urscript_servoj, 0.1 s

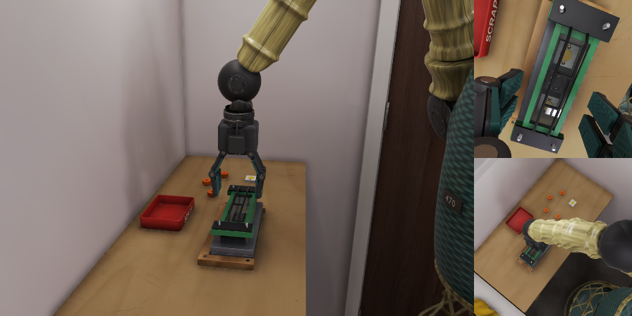R joints 158 -10 1 126 17 -32 90, 584 -162 1001, 1 0 -100, -99 16 -1, 78. Torso joints 609. Camera 631 663 1364, -5 -94 -34, -100 5 1
servoj([2.7572, -0.1775, 0.0247, 2.1974, 0.2947, -0.5638, 1.5668])
rq_move(77)
set_torso([0.609])

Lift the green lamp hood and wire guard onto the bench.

servoj([2.7595, -0.2033, 0.0474, 2.1903, 0.3325, -0.5757, 1.6102])
